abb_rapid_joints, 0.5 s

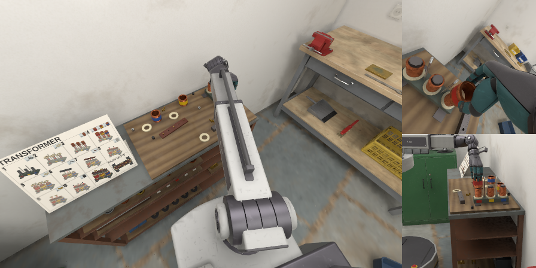R joints 13 90 148 -33 -71 62, 715 -238 174, 0 -1 -100, 35 -94 1, 50, tips 14 14 122, 21 78 123, 4 80 123, -12 73 119, -27 74 108. Torso joints 689. Base. Camera 23 148 837, 54 -18 -82, -32 -95 0
MoveAbsJ [12.7,90.4,148.0,-32.6,-71.1,62.4], vmax, fine, tool0;
g_MoveTo 49.9;
Set_thumb [14.0,13.9,122.3];
Set_index [21.5,77.6,123.1];
Set_middle [4.1,80.0,123.4];
Set_ring [-12.5,73.0,119.5];
Set_little [-27.2,73.9,107.7];
Set_torso [688.5];
Set_base [0.0,0.0,0.0];

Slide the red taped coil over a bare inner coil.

MoveAbsJ [12.6,89.3,148.4,-32.8,-70.2,63.0], vmax, fine, tool0;
g_MoveTo 34.9;
Set_thumb [15.0,31.0,119.3];
Set_index [21.0,66.6,122.1];
Set_middle [3.8,72.0,121.8];
Set_ring [-12.6,70.8,119.5];
Set_base [0.2,0.2,0.0];
